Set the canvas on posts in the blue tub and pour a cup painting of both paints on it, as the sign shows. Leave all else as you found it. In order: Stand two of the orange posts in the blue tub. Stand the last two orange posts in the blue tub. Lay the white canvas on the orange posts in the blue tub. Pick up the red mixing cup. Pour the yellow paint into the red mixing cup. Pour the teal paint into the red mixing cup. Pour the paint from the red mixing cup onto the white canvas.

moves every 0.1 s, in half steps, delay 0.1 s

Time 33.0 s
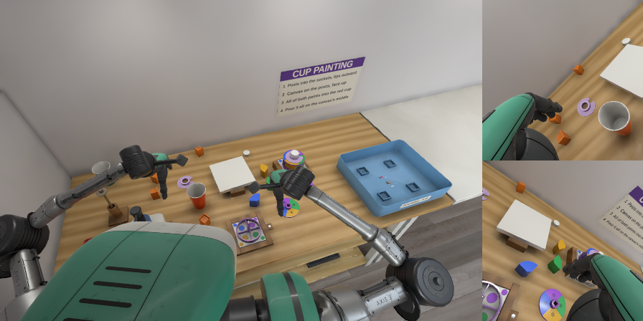C546 R525666370500600499489501599096t515488623i521606624m504606625r487607622l472604602e594648301 L439655378500600499510499401096t515512623i521394624m504394625r487393622l472396602e367635320

hold
R498500499
R495502497498500504500
R487506494493500510500
R480510491489502515500e500498500
R470512488486502522500e500498500
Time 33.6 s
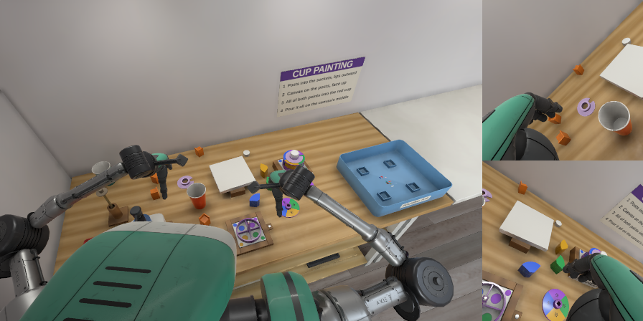C546 R524667369497600497489503599096t515488623i521606624m504606625r487607622l472604602e594648301 L439655379500600499510499401096t515512623i521394624m504394625r487393622l472396602e367635320

R463514485480504528500e500498500
R456516482475506535500
R449512477471508539500e501500498
R444506474464512545500e500496500
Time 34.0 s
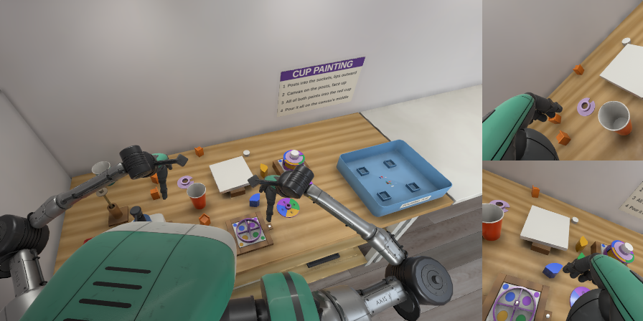C546 R515670365477596483490515598096t515488623i521606624m504606625r487607622l472604602e594648301 L439655379500600499510499401096t515512623i521394624m504394625r487393622l472396602e367635320

R439498474458516549500e502498501
R438490476453520553500
R439482479445524556500e500500500
R442470487438530559500e500496500
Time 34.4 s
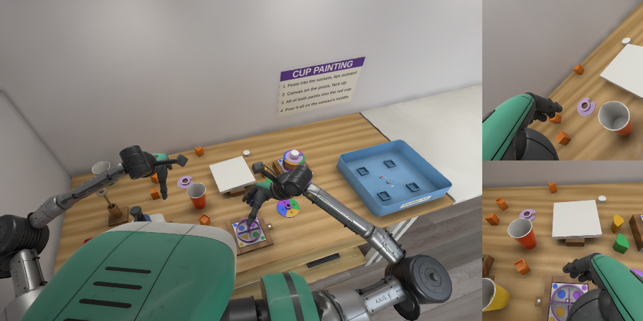C546 R498668358437567460491545589096t515488623i521606624m504606625r487607622l472604602e593648302 L439655379500600499510499401096t515512623i521394624m504394625r487393622l472396602e367635320

R448460498432536561500e501498498
R457452513425540562500e501500498
R467444533420544564500e501502498
R481438555415546565500e499502502
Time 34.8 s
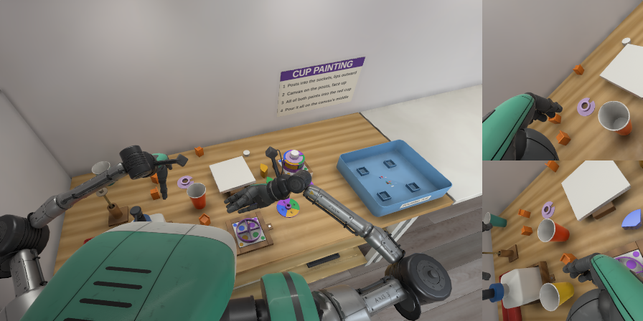C546 R487659359410516460485576563096t515488623i521606624m504606625r487607622l472604602e594648302 L439655378500600499510499401096t515512623i521394624m504394625r487393622l472396602e367635320

R496436575412548567500e498502504
R512432598413552570500e497504505
R532432618415554571500e495506511
R552432632416554573500e493506515
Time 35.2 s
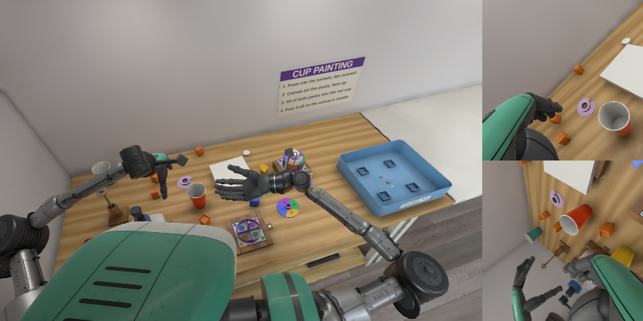C546 R486642377411455506456588518096t515488623i521606624m504606625r487607622l472604602e593649303 L439655379500600499510499401096t515512623i521394624m504394625r487393622l472396602e367635320

R568436639418554577500e491506520
R580444638422554579500e489504524
R586456630423554577500
R585472616424550575500
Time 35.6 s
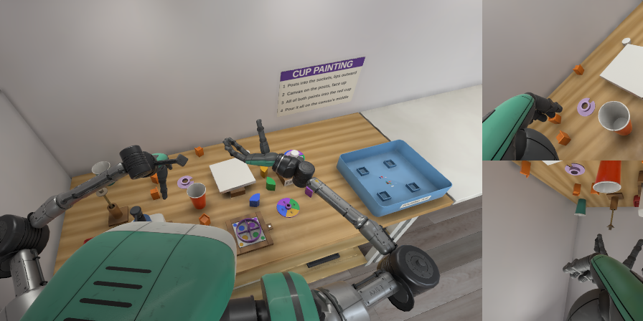C546 R502628409460440569416554499096t515488623i521606624m504606625r487607622l472604602e591650308 L439655379500600499510499401096t515512623i521394624m504394625r487393622l472396602e367635320

R578490598425544573500
R566508577424538571500e479500536
R552524555422534565500e477500536
R540538534421530561500e482490529
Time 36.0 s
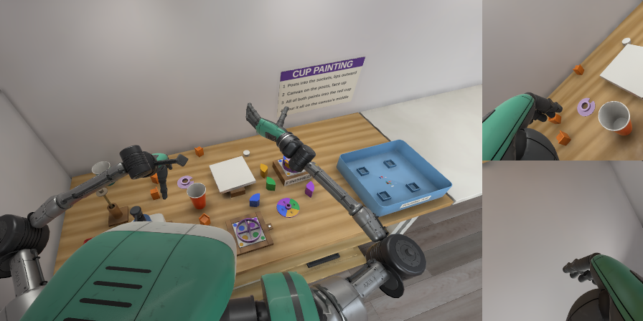C546 R522628432513483598401504514096t515488623i521606624m504606625r487607622l472604602e587650315 L439655379500600499510499401096t515512623i521394624m504394625r487393622l472396602e367635320

R531544514422526554500
R528550497424524551500
R525548483425524547500e491478516
R528544473430524543500e495472511
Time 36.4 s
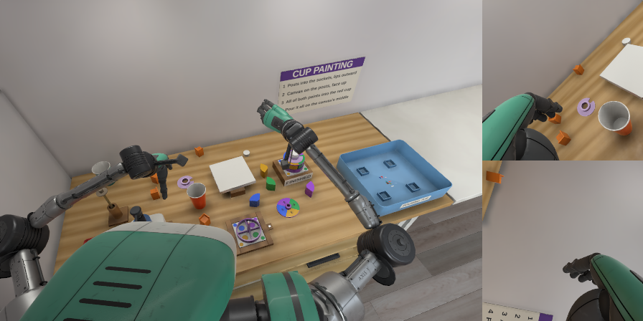C546 R530641436526548584411479540096t515488623i521606624m504606625r487607622l472604602e583648321 L439655379500600499510499401096t515512623i521394624m504394625r487393622l472396602e367635320

R530536463434526538500e497474507
R533530458438526533500e502472501
R535520457445524530500e503472499
R535514457451524526500e503478497
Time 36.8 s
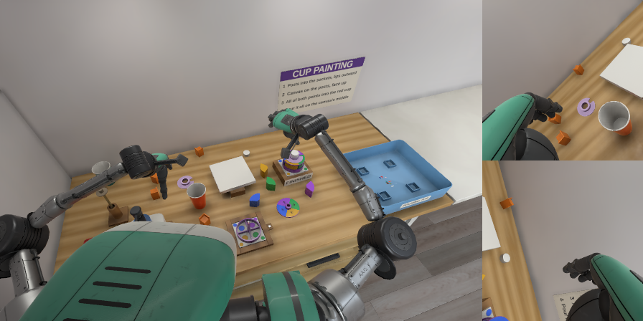C546 R536651427518588544428481567096t515488623i521606624m504606625r487607622l472604602e583642322 L439655379500600499510499401096t515512623i521394624m504394625r487393622l472396602e367635320

R532506460457522522500e503480497
R527502464463518518500e502486496
R520500472471514515500e502488496
R514498480480512511500
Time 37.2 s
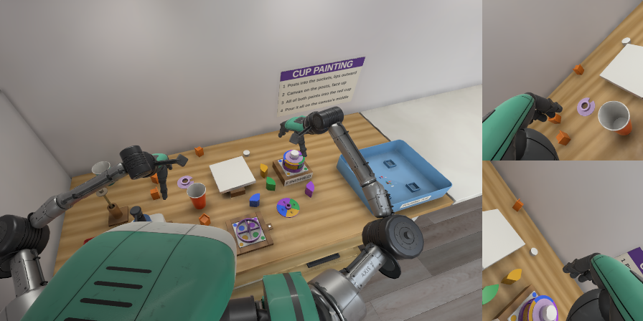C546 R542654416505599510442495582096t515488623i521606624m504606625r487607622l472604602e584638321 L439655379500600499510499401096t515512623i521394624m504394625r487393622l472396602e367635320

R508500486489508506500
hold
R501498498
R501498498500500500500
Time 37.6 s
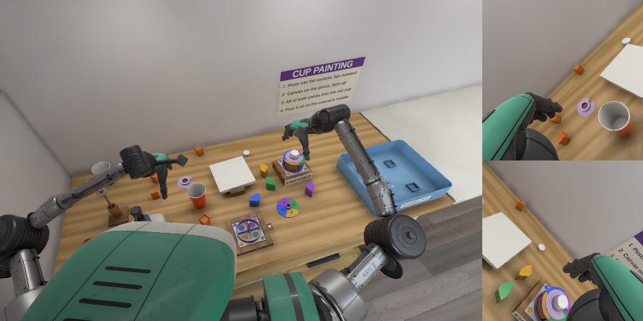C546 R544654413500600500448500585096t515488623i521606624m504606625r487607622l472604602e584637321 L439655379500600499510499401096t515512623i521394624m504394625r487393622l472396602e367635320

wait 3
R500500500 Li501500500r500511501l500502501
Li502500500m501500500r500542494l502524507
Li502500500m502500500r502563467l506554496
Lr503549448l507560468
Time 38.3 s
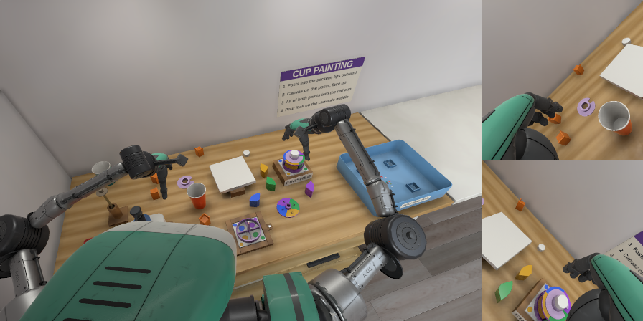C546 R544654413500600500448500585096t515488623i521606624m504606625r487607622l472604602e584637321 L439655379500600499510499401096t515512623i522395624m505394625r487425619l473412608e367635320

Ll505537455
Lr501503481l501510466
Ll500500486
Lr500500495l500499494
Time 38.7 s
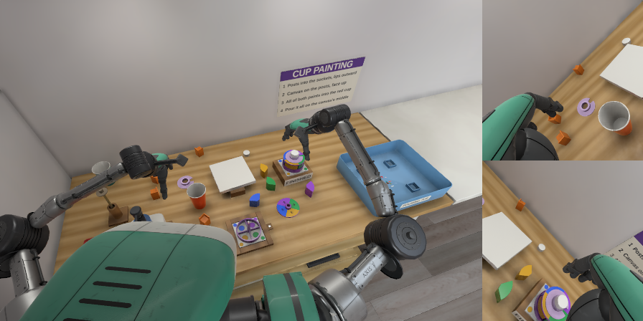C546 R544654413500600500448500585096t515488623i521606624m504606625r487607622l472604602e584637321 L439655379500600499510499401096t515512623i523394624m506394625r490460571l479462566e367635320

hold
Ri501500500r500489501l500498501
Ri502500500m501500500r500458494l502476507
Ri502500500m502500500r502437467l506446496
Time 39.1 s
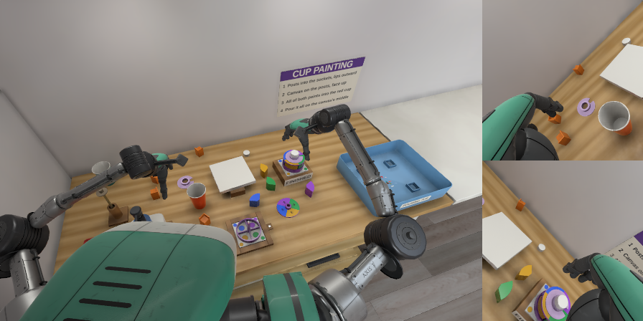C546 R544654413500600500448500585096t515488623i522605624m504606625r487599622l472602604e584637321 L439655379500600499510499401096t515512623i523394624m506394625r490460566l479461560e367635320

Rm502500500r503451448l507440468
Rl505463455
Rl501490466
Rl500500486
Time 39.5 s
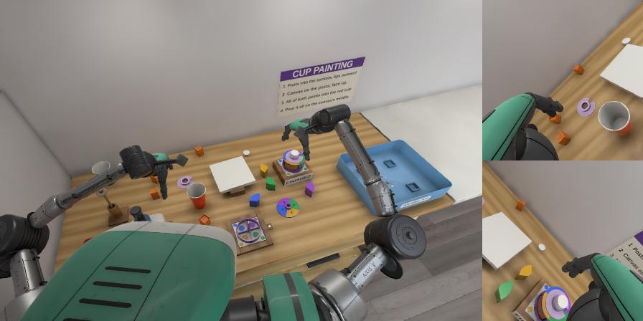C546 R544654413500600500448500585096t515488623i523606624m506606625r490540574l479538576e584637321 L439655379500600499510499401096t515512623i523394624m506394625r490460566l479461560e367635320

Ri500498501r500500495l500501494
R490502502499506502500t500506501i500491501m500494500 L501488498
R476508509500516504500t500511501i500486501m500488500 L501474498
R458514516502528510500t500512501i501488500m500488500 L500466500
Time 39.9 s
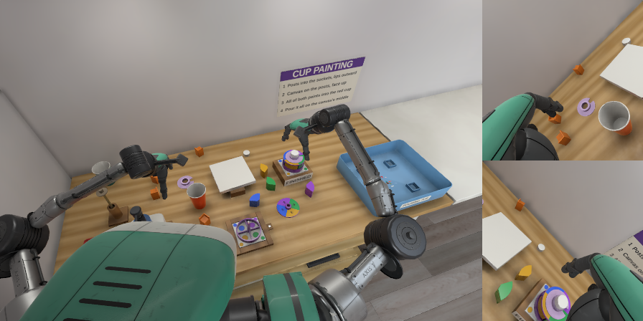C546 R543654413499600500449500586096t515489623i523602625m506605625r490540567l479539560e584637321 L439654378500600499510499401096t515512623i523394624m506394625r490460566l479461560e367634320

R444520521503538512500t500513500i501490500m500488500 L500466500
R436524524504542515500t500512500i500489500m500488500 L498476499
R434524525504544515500t500513500i500490500m500488500 L498488499
R432522524504546515500t500506500i500496500m500495500
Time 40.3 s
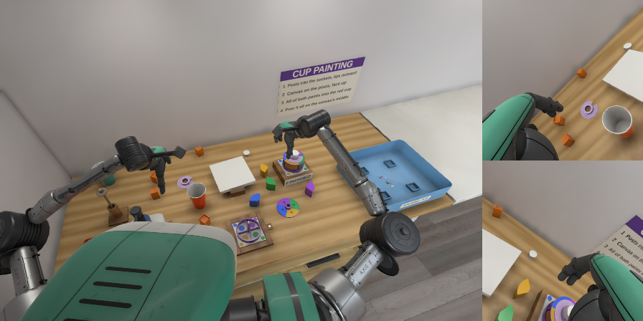C546 R532658418491600503473495596066t515506624i524585626m506588625r490540566l479539560e582638323 L439648378500600499510499401096t515512623i523394624m506394625r490460566l479461560e369632321

R433524522504546515500t500504500i500498500m500495500e473500530
R433524522504546515500i500498500m500498500
R434522525504546515500t500506499i500495499m500496499r500501498l500500498
R432524524504546515500t500501500i500499500m500499500r500501500l501500500
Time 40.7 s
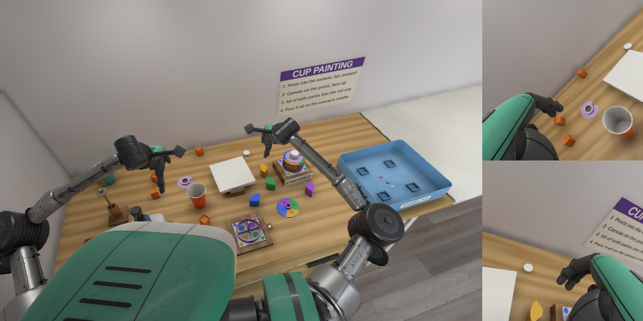C546 R517663423483598510508491599052t515513624i524580626m506580625r490540566l479539560e576639330 L439647378500600499510499401096t515512623i523394624m506394625r490460566l479461560e369631321

R433524522504546515500i500501500
R433522522504546515500r500500501l500500501
R433522522504546515500
R432524524504544515500e422504541
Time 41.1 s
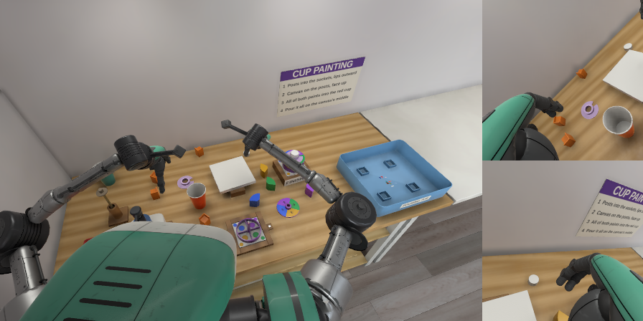C546 R502669429477595520543491590050t515514624i524579625m506579625r490541566l479539560e564642339 L439647378500600499510499401096t515512623i523394624m506394625r490460566l479461560e369631321

R432524524504544515500
R433522522504544515500
R434524520502544514500
R444518516503538512500
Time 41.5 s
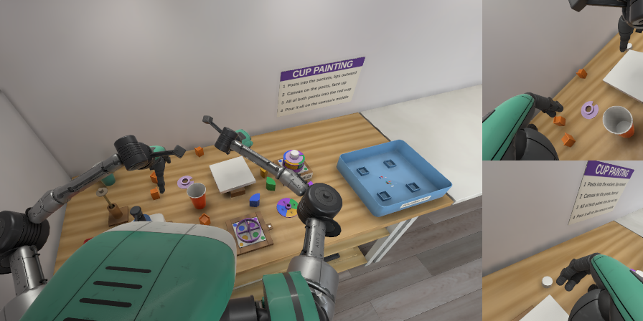C546 R486675435475592531574496568050t515514624i524579625m506579625r490540566l479539560e541644349 L439647379500600499510499401096t515512623i523394624m506394625r490460566l479461560e369631321

R459512512502528510500
R477506507502516505500
R490502502
hold
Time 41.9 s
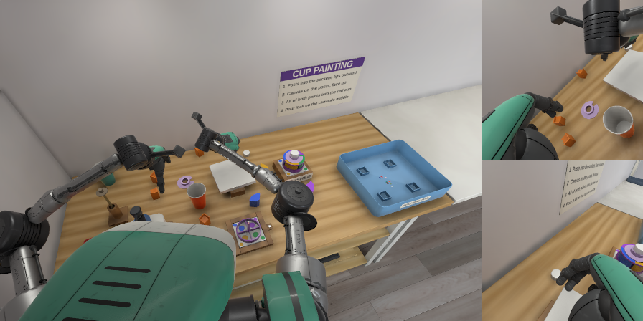C546 R478677438476590537585500553050t515514624i524579625m506579625r490540566l479539560e531644350 L439647379500600499510499401096t515512623i523394624m506394625r490460566l479461560e369631321

R500500500500500500500
hold
R500498500
B503498504
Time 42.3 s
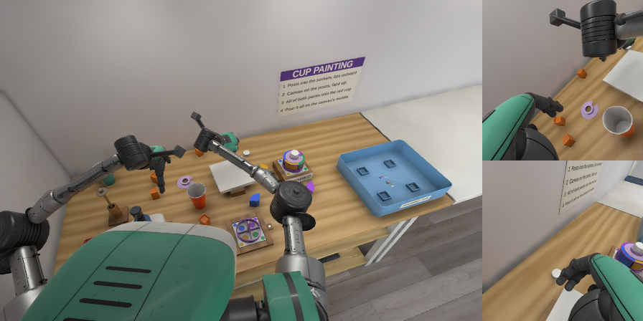C546 R478678438477590537585500553050t515514624i524579625m506579625r490540566l479539560e531645350 L439647378500600499510499401096t515512623i523394624m506394625r490460566l479461560e369632321

B509493513
B517488525
B524483534
B528480540
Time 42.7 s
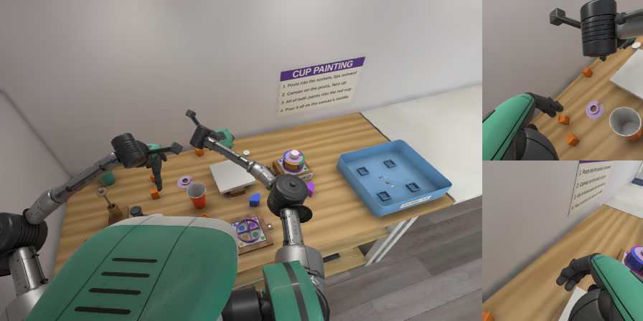C546 R469677445474590536581500559050t515514624i524579625m506579625r490540566l479539560e528644361 L434647383500600500517500401096t515512623i523394624m506394625r490460566l479461560e368632321

B529479542
B527482539
B521485531
B513491520
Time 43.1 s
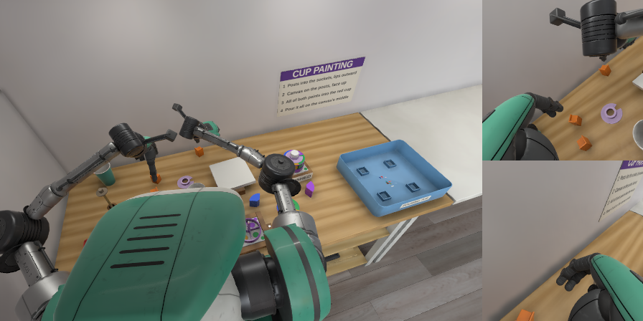C546 R456678456470590532574500567050t515514624i524579625m506579625r490540566l479539560e523644376 L427647390500600499527499404096t515512623i523394624m506394625r490460566l479461560e368632322

hold
hold
hold
hold
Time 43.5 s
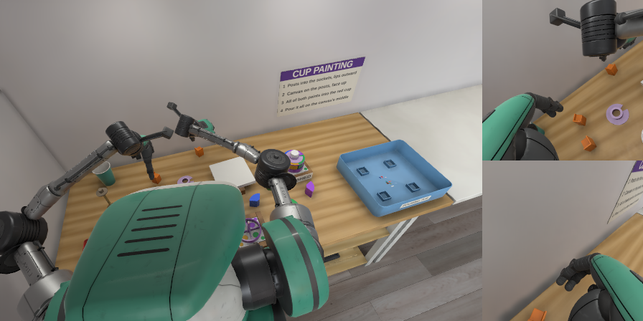C546 R452677457470590532573500569050t515514624i524579625m506579625r490540566l479539560e521644381 L425647391500600499529499404096t515512623i523394624m506394625r490460566l479461560e367632321

hold
L501502503
hold
hold
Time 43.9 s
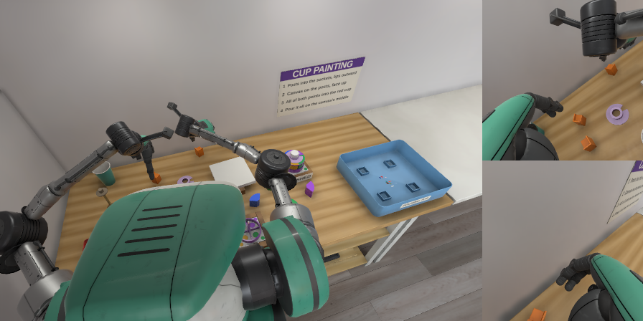C546 R452678457470590532573500569050t515514624i524579625m506579625r490540566l479539560e521644381 L425647391500600499529499404096t515512623i523394624m506394625r490460566l479461560e367632321

R497518501
R495540506
R491562511500498500500
R488572512
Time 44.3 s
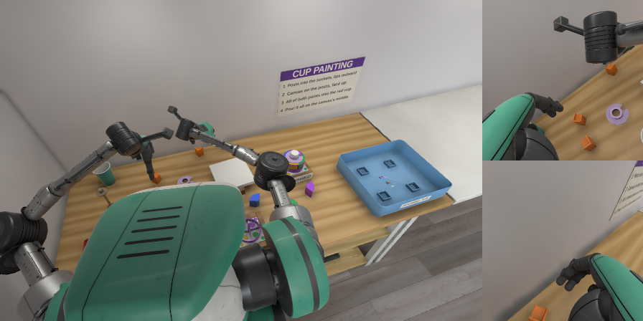C546 R451683458470590532573500569050t515514624i524579625m506579625r490540566l479539560e520646381 L425647391500600499529499404096t515512623i523394624m506394625r490460566l479461560e367632321

R484576515
R481568518
R484554517
R488538512
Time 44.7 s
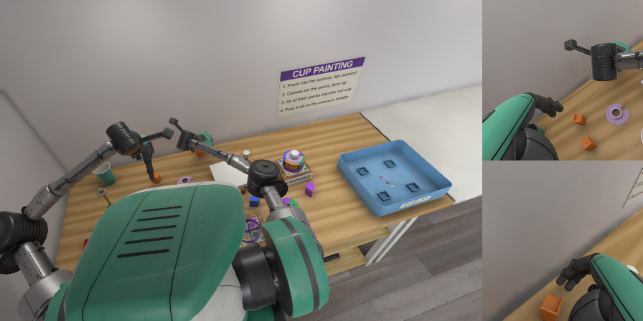C546 R448699461470590531572500569050t515514624i524579625m506579625r490540566l479539560e514653379 L425647391500600499529499404096t515512623i523394624m506394625r490460566l479461560e367632321

R495518506
R499506502
hold
hold
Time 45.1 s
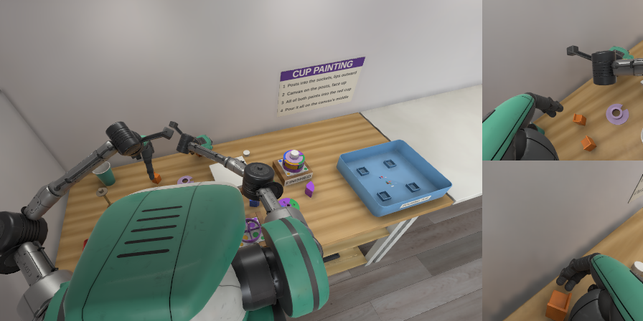C546 R446703463470590531572500569050t515514624i524579625m506579625r490540566l479539560e510655377 L425647391500600499529499404096t515512623i523394624m506394625r490460566l479461560e367632321

Rt500503500i500497500m500497500 Lt500497501i500506501m500503500
Rt500509500i500492500m500492500 Lt500492501i500511501m500508500
Rt500512500i500488500m500488500 Lt500488501i501514501m500512500
Rt500511500i500489500m500488500 Lt500489500i501512500m500512500
Rt500502500i500499500m500499500 Lt500488500i500511500m500512500
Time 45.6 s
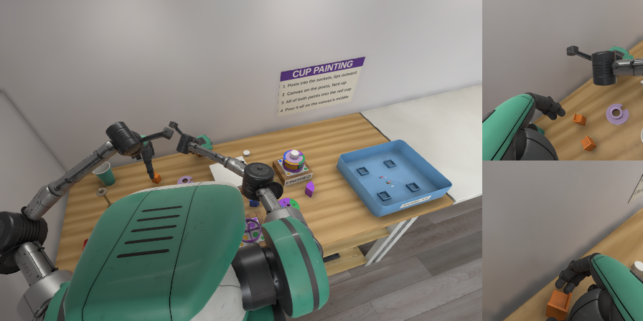C546 R446703463470590531572500569035t515522624i524571625m506572625r490540566l479539560e510655377 L425647391500600499529499404085t515504624i523406626m506402625r490460566l479461560e367632321

Rt500506499i499497499m500497499r500500498l500500498 Lt500488500i500511500m500512500
Rt501511497i499495499m500495498r500500497l501500497 Lt500493500i500504500m500511500
Rt501513497i499493499m500493498 Lt500495500i500504500m500505500
Ri500493499r500500497l501501497 Lt500496500m500503500
